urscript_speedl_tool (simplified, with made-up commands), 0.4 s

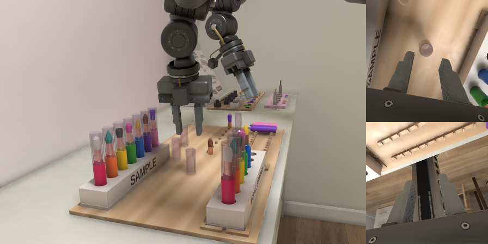R 190 147 917, 37 90 -24, 52 1 85, 33. L 7 192 718, 6 98 20, 96 0 -27, 36. Base. Camera 315, -1 24 97, 100 4 0

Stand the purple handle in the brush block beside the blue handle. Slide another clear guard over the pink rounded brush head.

right: speedl(in_tool([0.092, 0.202, 0.063, -0.12, 0.02, -0.24]), a=5)
right: rq_move(179)
left: speedl(in_tool([-0.009, 0.001, 0.047, 0.01, -0.01, -0.02]), a=5)
left: rq_move(172)
set_base([0.000, 0.000, 0.000])
